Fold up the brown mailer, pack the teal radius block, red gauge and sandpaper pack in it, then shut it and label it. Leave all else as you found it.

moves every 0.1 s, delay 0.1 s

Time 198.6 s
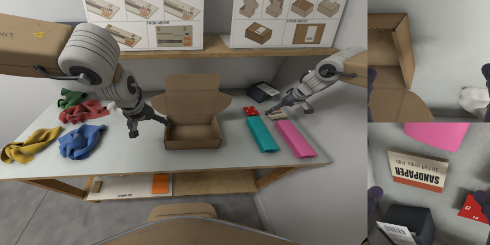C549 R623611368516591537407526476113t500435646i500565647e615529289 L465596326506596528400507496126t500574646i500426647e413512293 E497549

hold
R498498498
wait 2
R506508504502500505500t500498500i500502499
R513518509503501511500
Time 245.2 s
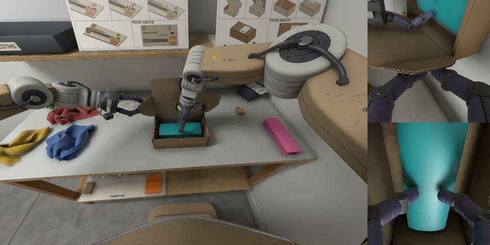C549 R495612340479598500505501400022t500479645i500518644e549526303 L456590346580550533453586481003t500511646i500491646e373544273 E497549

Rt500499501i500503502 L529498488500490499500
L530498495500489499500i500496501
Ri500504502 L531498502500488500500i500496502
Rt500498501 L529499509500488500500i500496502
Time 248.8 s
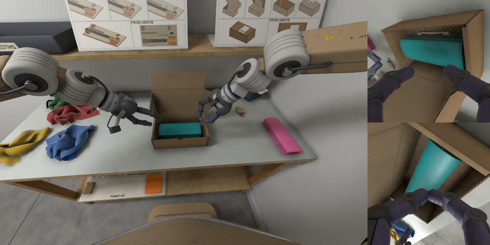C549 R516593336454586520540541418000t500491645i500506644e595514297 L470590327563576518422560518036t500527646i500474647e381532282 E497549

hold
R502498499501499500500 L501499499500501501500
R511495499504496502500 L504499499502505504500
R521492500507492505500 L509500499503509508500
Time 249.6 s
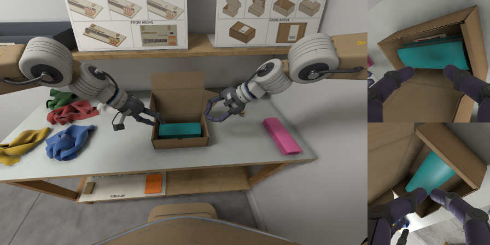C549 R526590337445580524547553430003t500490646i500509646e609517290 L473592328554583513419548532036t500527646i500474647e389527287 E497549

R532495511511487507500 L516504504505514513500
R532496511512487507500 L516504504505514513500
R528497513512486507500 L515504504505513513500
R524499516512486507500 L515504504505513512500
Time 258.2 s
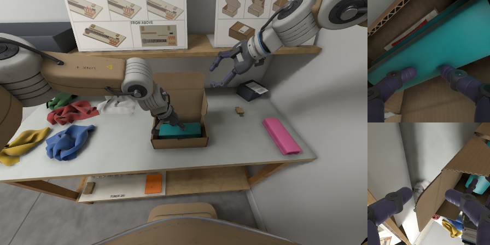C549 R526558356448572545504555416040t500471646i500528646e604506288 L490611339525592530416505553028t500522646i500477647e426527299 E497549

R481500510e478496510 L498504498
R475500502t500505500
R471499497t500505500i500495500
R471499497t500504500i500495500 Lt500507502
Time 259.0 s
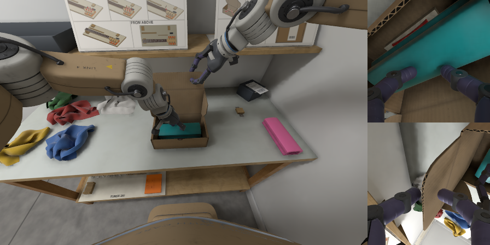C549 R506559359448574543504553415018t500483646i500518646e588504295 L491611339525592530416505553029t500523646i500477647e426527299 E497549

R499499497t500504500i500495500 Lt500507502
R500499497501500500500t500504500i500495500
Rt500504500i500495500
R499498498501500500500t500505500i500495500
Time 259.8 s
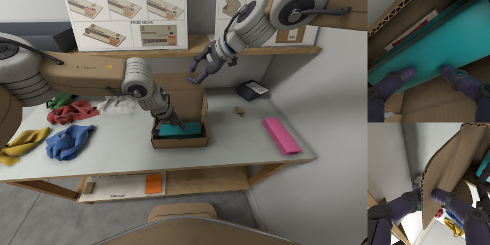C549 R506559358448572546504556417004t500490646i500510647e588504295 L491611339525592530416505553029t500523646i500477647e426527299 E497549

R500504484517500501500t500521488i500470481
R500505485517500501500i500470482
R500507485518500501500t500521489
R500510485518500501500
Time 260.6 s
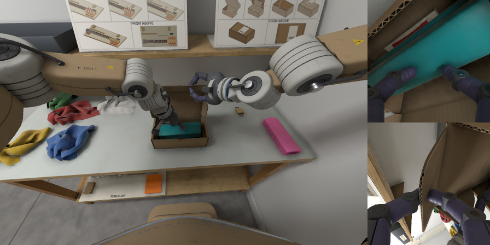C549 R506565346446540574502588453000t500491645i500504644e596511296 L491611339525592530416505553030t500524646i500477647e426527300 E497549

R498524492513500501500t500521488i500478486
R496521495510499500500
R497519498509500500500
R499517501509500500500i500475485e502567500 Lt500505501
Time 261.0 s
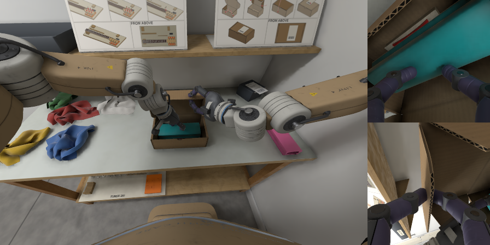C549 R506574343446527579501595469000t500492644i500506645e599531300 L490611339524592530416505553031t500525646i500477647e426527300 E497549

R500517504510501500500
R501512505
R500506503t500518490i500473483
R499495500498500500500 Lt500504502
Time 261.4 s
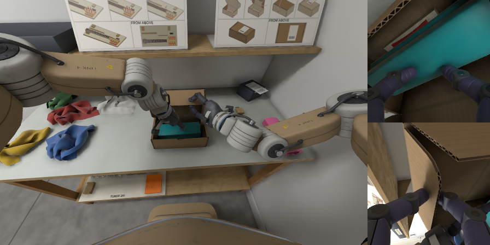C549 R506579344446519582501597478000t500493644i500507646e599552300 L490611339525592530416505553031t500525646i500477647e426527300 E497549

R497488497494499500500 Lt500503502
R497483496492499500500
R498483497491499500500
R499483500490500499500 Lt500503501
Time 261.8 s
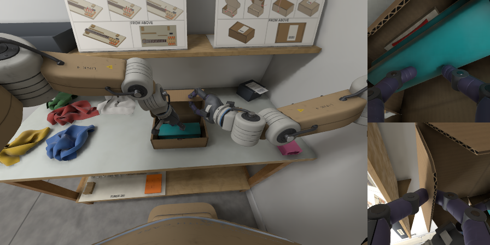C549 R505574343445525580501596471000t500493644i500506645e601542300 L490611339524592530416505553030t500524646i500477647e426527299 E497549

R500484505489500498500
R500481510486501498500
R501481511486501498500
R501486507490501498500
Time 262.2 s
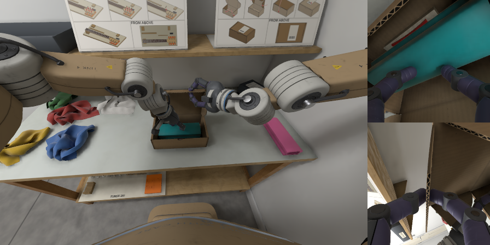C549 R506567346446537575502590456000t500492644i500506645e598522298 L490611339525592530416505553029t500523646i500477647e426527299 E497549

hold
Lt500503502
hold
Rt500514493i500481490
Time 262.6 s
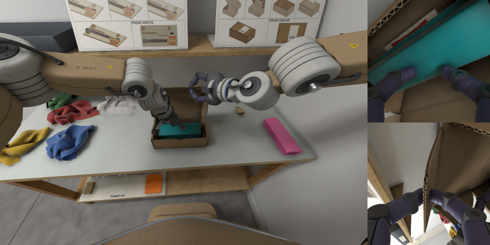C549 R506565347446543573502587451000t500492644i500506644e597515297 L491611339525592530416505553029t500523646i500477647e426527299 E497549

Rt500504498i500494497
Rt500499500i500501500
Rt500497500i500503500 Lt500504501
Rt500495500i500506500
Rt500481500i500520501
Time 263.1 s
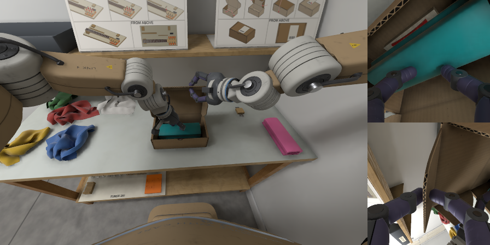C549 R506565347447543573503587451003t500489645i500508645e597515297 L491611339525592530416505553029t500523646i500477647e426527299 E497549

Rt500484501
hold
hold
Rt500499500
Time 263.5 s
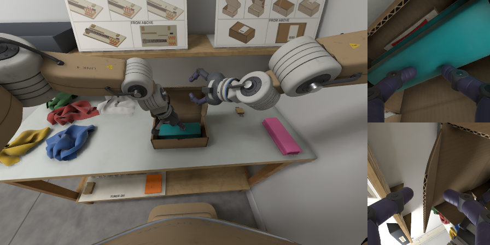C549 R506565347447543573503587451037t500473646i500527646e597515297 L491611339525592530416505553030t500524646i500477647e426527299 E497549

R499498497 Lt500503501
R499494489501500500500
R500490481502500500500 L499502497
R500488478 L499495497
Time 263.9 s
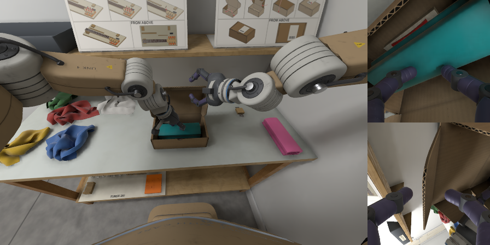C549 R507564344447542573503588452039t500472646i500528646e597514297 L490611339525592530416505553030t500523646i500477647e426527299 E497549

R498489480500501500500t500492500i500508500 L497486496499499500500
R495489488493501500500t500480500i500520500 L492472491498495499500t500500501
R492489496486500499500t500479500i500521500 L484465484497491499500t500498499
R491489501483500498500 L473472477497489500500
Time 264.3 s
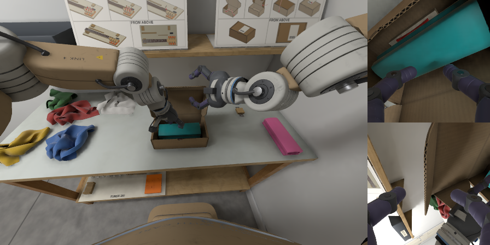C549 R506560338447546571502585447065t500458646i500540647e594507294 L488603337524593529413507549032t500526647i500477647e424523298 E497549

R491489502482500499500e495488494 L463481474497488500500
R491489503482500499500i500502500 L457487475497488500500t500499500e464488489
R491491503481500499500 L453488480496488500500
R492493504482500499500 L452490490496488500500
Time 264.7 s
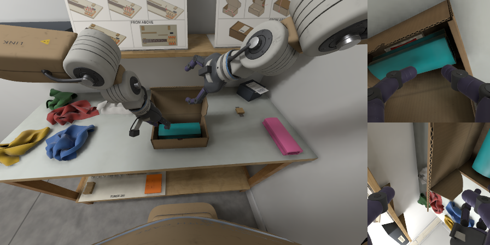C549 R502556340448563557503569427084t500449646i500550646e592501292 L473596327519594530406509534030t500524646i500477647e412517294 E497549

R492495505482499499500 L450491499496488500500t500507500i500493500
R493498506482499499500 L451493506496488500500t500519500i500481500
R494499507482500500500 L455495514496488501500t500519500i500481500
R495500508483500500500 L469500528497488501500
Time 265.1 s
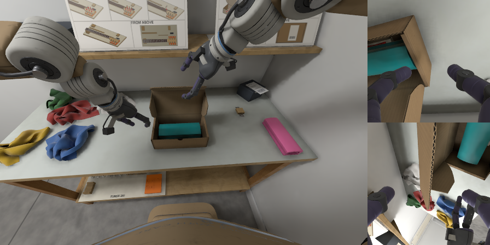C549 R499556342449577538504547412084t500449646i500550646e587501293 L453593328515595528402511517053t500536646i500466647e396516288 E497549

R496502508483500499500 L482505540497488501500e513505509
R496504509482500499500 L490508547497488500500t500501500e525505515
R496503509482500499500 L494508544498490500500
R496503508483500499500 L498505526500494501500
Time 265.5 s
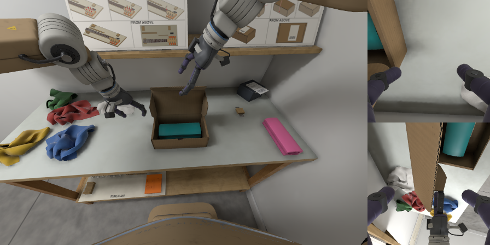C549 R497558345450585517505522403084t500449646i500550646e577502296 L445596345511596524401511499070t500544646i500458647e399517290 E497549

R496504507483500499500 L500501508
R496505505483501500500
R496506502484501500500
R497517492490500500500
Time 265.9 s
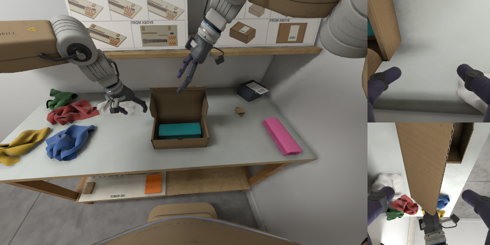C549 R495560348450587495504497400084t500449646i500550646e559505297 L444597349509596525401510496070t500544646i500457647e403519292 E497549

R498526484495500500500
R501518486 L502498499500500500500
R502506493 L502498499
hold
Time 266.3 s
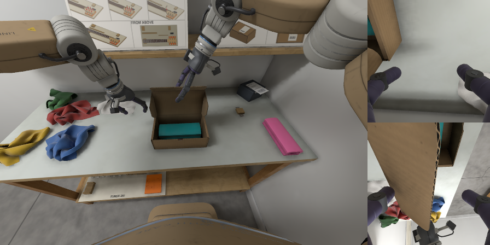C549 R494568344450586489504490401084t500449646i500550646e557510299 L444597349509596525401510496070t500544646i500457647e403519292 E497549

hold
hold
hold
R503499497
R504499496 L500499498
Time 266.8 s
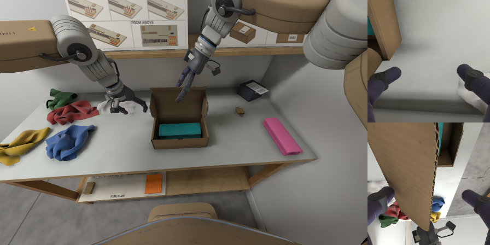C549 R494568344450586489504490401084t500449646i500550646e557510300 L444597349509596525401510496070t500544646i500457647e403519292 E497549

hold
hold
hold
R501505495
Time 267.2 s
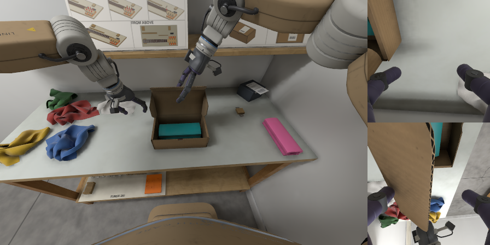C549 R495568344450586489504490401084t500449646i500550646e559510300 L444597349509596525401510496070t500544646i500457647e403519292 E497549

R501510491
R502509484499500500500
R503504478497500500500
R503502476495500500500t500501500
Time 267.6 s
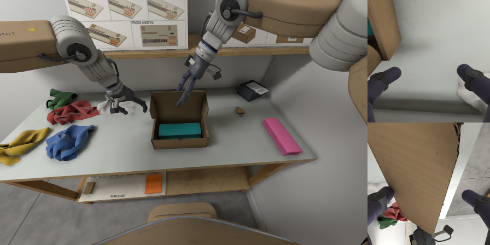C549 R495571341450586489504489401084t500449646i500550646e563511301 L444597349509596525401510496070t500544646i500457647e403519292 E497549

R502502477494500499500
R502502484495500499500
hold
Rt500502501
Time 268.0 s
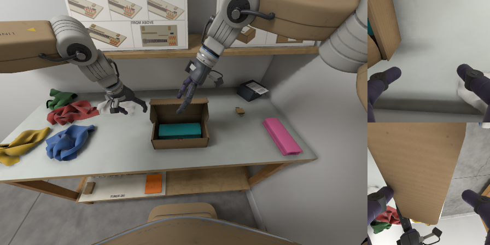C549 R496571333451586484504484401085t500448646i500550646e568512302 L444597349509596525401510496070t500544646i500457647e403519292 E497549

hold
R501500496t500506500i500496500
R501503488496500500500t500506500i500491500
R501507480493500500500t500514499i500480499
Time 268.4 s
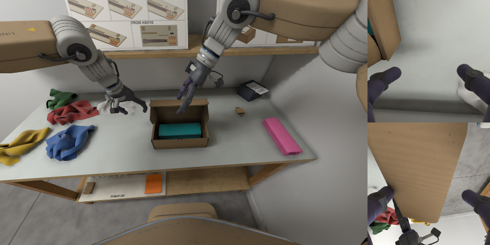C549 R496572333451586483504483402083t500449646i500549646e568512302 L444597349509596525401510496070t500544646i500457647e403519292 E497549

R502512478489500500500t500521498i500471496
R502513480488500500500t500499500i500505500
R501510487492500500500
Rt500488501
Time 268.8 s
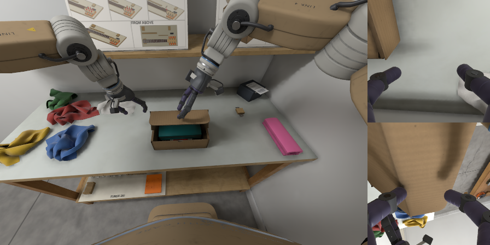C549 R496576325451583472504470405048t500464645i500528645e570516303 L444597349509596525401510496070t500544646i500457647e403519292 E497549

R500500497499499500500t500493500
R501499498t500496500
hold
Rt500500501
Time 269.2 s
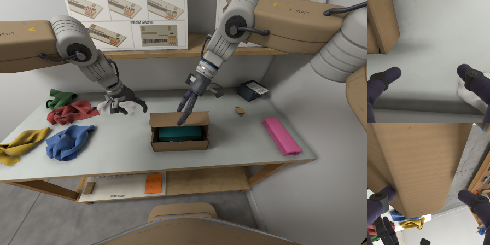C549 R496577324451582470504468406078t500451646i500545646e570517304 L444597349509596525401510496070t500544646i500457647e403519292 E497549

R500500498i500494500 L503500501
R500505495t500504500i500496500 L514505512500500498500
R501512492501500500500t500508500i500491500 L526510523499500496500
R501515496503500500500 L533513530499500495500
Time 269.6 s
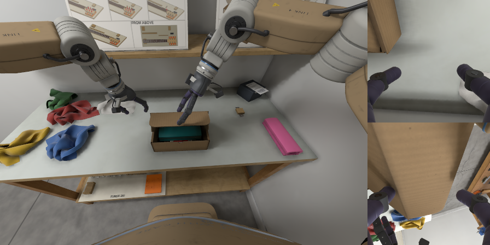C549 R496578324451582470504468405075t500450646i500542646e570518304 L446598351510596525401512496070t500544646i500457647e406520293 E497549

R501515501504500500500t500507500i500492500 L535514529500500494500
R500513505505500500500t500508499i500491499 L537515521499501493500
R500512507505500500500t500509499i500490499 L540516513498501493500
R500506505t500510499i500489498 L543516506497501493500
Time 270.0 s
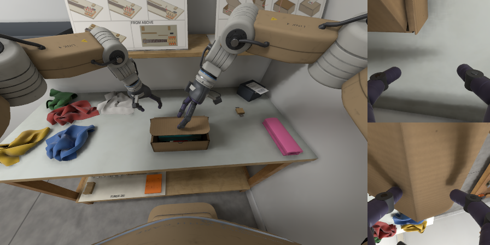C549 R496584324451584474505473404056t500460646i500533646e572522304 L460605363518596521402520496070t500544646i500457647e423527299 E497549

R501502501t500502501i500504501 L544517501497501493500
Ri500508501 L539515496496501494500e547525494
Ri500510502 L534511491495502495500e538522493
Ri500504500 L523505487494502497500e522513495
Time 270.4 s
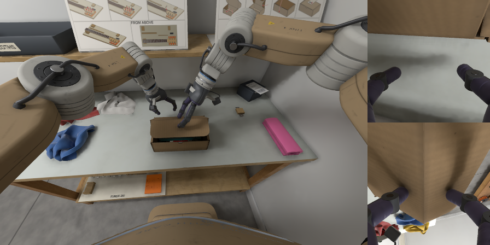C549 R496586326451584476505475403048t500466646i500531646e572522305 L478612364528595515404529495070t500544646i500457647e444537298 E497549

R499500498501500500500t500499500i500499500 L513502486494502499500e509505498
R499502499507500500500i500498500 L504501489
R500505499513500501500i500499500
R500506499516500501500 L499498496500500499500
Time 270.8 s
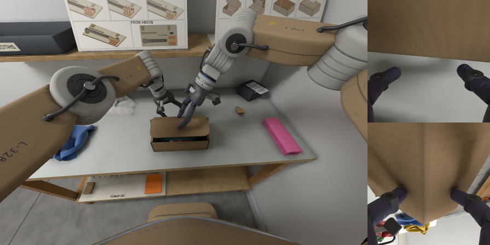C549 R496586326451585480505480402053t500465646i500535647e573522305 L485614360530595507405530496070t500544646i500457647e450539297 E497549

R500506500517500501500
R499505500517500501500i500498500 L498499497
R499506500517501501500t500501500
R500507502517501501500
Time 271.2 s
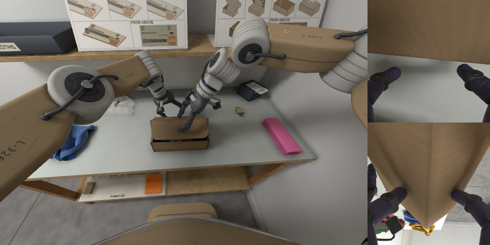C549 R496589327450587500505503400054t500465646i500536647e580524304 L485614360531595507405531496070t500544646i500457647e449539297 E497549

R500508504516500500500i500497500
R500508507512500500500i500496500
R498508509506500500500
R499508511501500500500i500496500 L499498497
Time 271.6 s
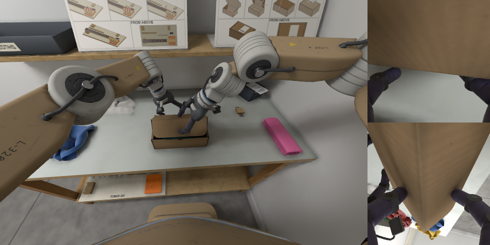C549 R496592330449584518505524403054t500465646i500536647e583526304 L485614360531595507405531496070t500544646i500457647e449539297 E497549

R499507510499500500500i500495500
R499508505502500500500
R499509499506500500500
R500509496509500501500i500494499
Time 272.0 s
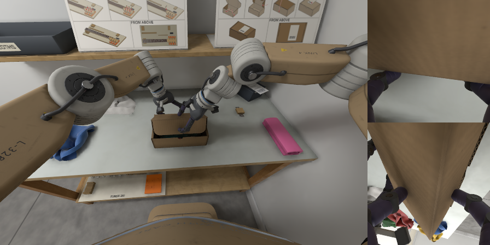C549 R495596333449584519505525403054t500465646i500536647e582528305 L485614360531595507405531496070t500544646i500457647e449539297 E497549

R500508494511501501500
R500508494511501500500
R500508493511500500500
R500508493511500500500i500495500 Lt500500499
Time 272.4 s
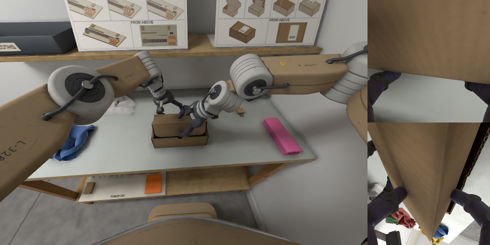C549 R495599332449580531504538408053t500465646i500534646e584531305 L485614360531595507405531496070t500544646i500457647e449539297 E497549

R500507493509500501500t500501499
R500502493500500500500
R500496495488500499500
R499494496482500499500t500503500i500496500
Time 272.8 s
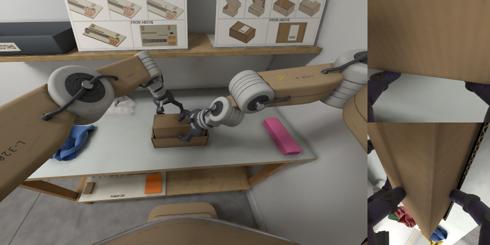C549 R496602329448577538504547412053t500463646i500533646e584533305 L485614360531595506405531496070t500544645i500457647e449539297 E497549

R499494496480500499500t500504500i500498500
R500495496480500499500i500502500 Lt500500501
R499497497480500499500t500505499i500504500
R499499497480500499500t500505499
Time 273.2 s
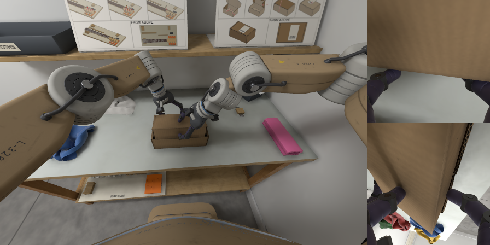C549 R496600328449585516504521402050t500464646i500530646e583531305 L485614360531595507405531496070t500544646i500457647e449539297 E497549

R499500497481500499500t500505500
R500500497488500499500
hold
R500500498499500500500
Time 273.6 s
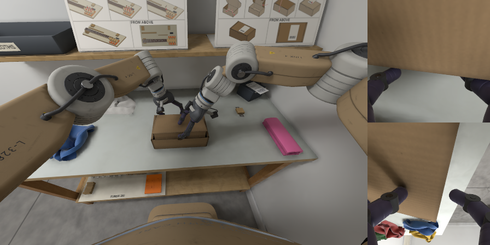C549 R496600327450587496504497400051t500466646i500533646e579531306 L485614360531595507405531496070t500544646i500457647e449539297 E497549

hold
hold
R499500498
Rt500502500 L498499496
L497499495
